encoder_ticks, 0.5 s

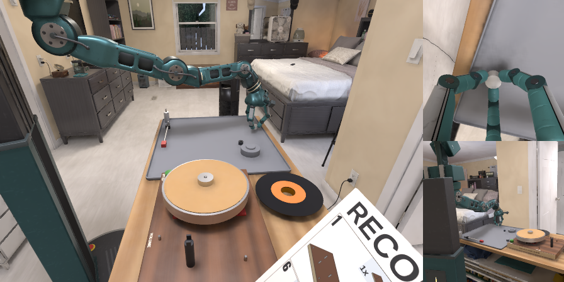R joints 11 63 31 -15 -57 -156, 714 -149 31, 0 0 -100, -86 52 0, 20, tips 0 -19 152, 16 9 152, -16 10 152. Torso joints 674. Base. Camera 115 -830 423, 43 77 -47, 87 -49 -1
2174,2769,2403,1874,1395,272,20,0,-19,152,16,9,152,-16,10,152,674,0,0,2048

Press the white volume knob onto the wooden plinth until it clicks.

2174,2771,2409,1875,1389,269,5,0,-10,148,4,3,146,-5,3,146,723,0,0,2048
